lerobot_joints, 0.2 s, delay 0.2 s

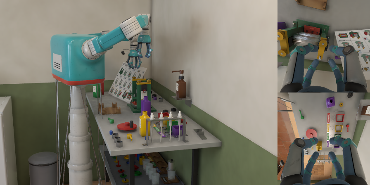R joints 105 99 -79 128 119 -96 113, 306 -351 418, -1 0 -100, 48 -88 0, 41, tips 0 -27 124, 27 0 123, 0 27 123, -27 0 123. L joints 90 31 -72 89 -86 92 -153, 450 51 291, 0 1 -100, -65 76 1, 40, tips 0 27 123, 27 0 123, 0 -26 123, -27 0 123. Torso joints 590. Base. Camera -753 -2230 646, 47 86 -21, 88 -48 0
{"right_j1.pos": 105.1, "right_j2.pos": 98.9, "right_j3.pos": -79.2, "right_j4.pos": 128.0, "right_j5.pos": 119.4, "right_j6.pos": -95.6, "right_j7.pos": 113.1, "right_grip.pos": 32, "right_thumb_x.pos": 0.0, "right_thumb_y.pos": -27.2, "right_thumb_z.pos": 123.7, "right_index_x.pos": 26.9, "right_index_y.pos": 0.0, "right_index_z.pos": 123.1, "right_middle_x.pos": 0.0, "right_middle_y.pos": 26.8, "right_middle_z.pos": 123.5, "right_ring_x.pos": -26.9, "right_ring_y.pos": 0.0, "right_ring_z.pos": 123.5, "left_j1.pos": 89.9, "left_j2.pos": 31.2, "left_j3.pos": -71.8, "left_j4.pos": 89.1, "left_j5.pos": -86.5, "left_j6.pos": 92.0, "left_j7.pos": -153.5, "left_grip.pos": 31, "left_thumb_x.pos": 0.0, "left_thumb_y.pos": 26.8, "left_thumb_z.pos": 122.8, "left_index_x.pos": 26.5, "left_index_y.pos": 0.0, "left_index_z.pos": 122.8, "left_middle_x.pos": 0.0, "left_middle_y.pos": -26.3, "left_middle_z.pos": 122.6, "left_ring_x.pos": -26.5, "left_ring_y.pos": 0.0, "left_ring_z.pos": 123.1, "t1.pos": 590.3, "forward.pos": 0.0, "left.pos": 0.0, "turn_left.pos": 0.0}

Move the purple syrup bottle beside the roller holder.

{"right_j1.pos": 105.1, "right_j2.pos": 99.1, "right_j3.pos": -79.1, "right_j4.pos": 128.2, "right_j5.pos": 119.4, "right_j6.pos": -95.6, "right_j7.pos": 113.0, "right_grip.pos": 32, "right_thumb_x.pos": 0.0, "right_thumb_y.pos": -27.7, "right_thumb_z.pos": 123.6, "right_index_x.pos": 26.3, "right_index_y.pos": 0.0, "right_index_z.pos": 123.8, "right_middle_x.pos": 0.0, "right_middle_y.pos": 27.3, "right_middle_z.pos": 123.4, "right_ring_x.pos": -27.5, "right_ring_y.pos": 0.0, "right_ring_z.pos": 123.4, "left_j1.pos": 89.9, "left_j2.pos": 31.1, "left_j3.pos": -71.8, "left_j4.pos": 89.3, "left_j5.pos": -86.5, "left_j6.pos": 92.0, "left_j7.pos": -153.2, "left_grip.pos": 31, "left_thumb_x.pos": 0.0, "left_thumb_y.pos": 26.0, "left_thumb_z.pos": 122.7, "left_index_x.pos": 26.6, "left_index_y.pos": 0.0, "left_index_z.pos": 122.7, "left_middle_x.pos": 0.0, "left_middle_y.pos": -27.3, "left_middle_z.pos": 122.6, "left_ring_x.pos": -26.6, "left_ring_y.pos": 0.0, "left_ring_z.pos": 123.0, "t1.pos": 590.3, "forward.pos": 0.1, "left.pos": 2.2, "turn_left.pos": -2.3}
